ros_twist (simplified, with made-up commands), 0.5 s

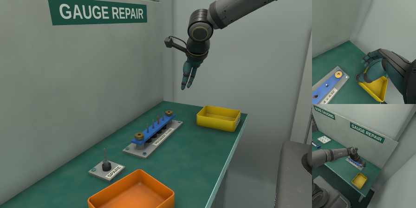R 478 -104 946, 25 12 -96, 15 -98 -9, 34, tips 13 16 104, 20 63 105, 5 63 105. Base. Camera 199 552 1142, 48 -80 -35, -86 -51 -3

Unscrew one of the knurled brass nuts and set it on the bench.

twist: {linear: {x: 0.074, y: 0.041, z: -0.145}, angular: {x: -0.07, y: 0.44, z: -0.76}}
gripper: {position: 0.035}
thumb: {thumb_x: 0.000, thumb_y: 0.000, thumb_z: 0.000}
index: {index_x: 0.000, index_y: 0.000, index_z: 0.000}
middle: {middle_x: 0.000, middle_y: 0.000, middle_z: 0.000}
cmd_vel: {linear: {x: 0.000, y: 0.000}, angular: {z: 0.000}}
